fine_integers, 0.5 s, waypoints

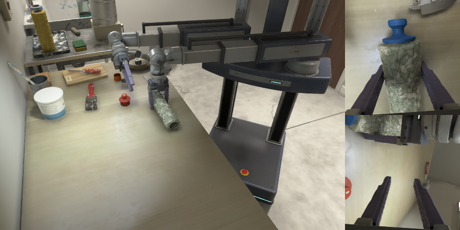R 484 -484 132, 58 63 -51, 34 38 86, 43. L 421 -388 16, 0 0 -100, -73 69 0, 61. Camera 1302 57 750, -72 -31 -63, -40 92 1
48433,-48423,13219,8845,22879,13018,4342,42062,-38800,1573,-12431,28815,24,6083

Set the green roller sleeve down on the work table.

48430,-48420,13195,8844,22972,12946,4342,42091,-38735,1597,-12422,28796,29,7984
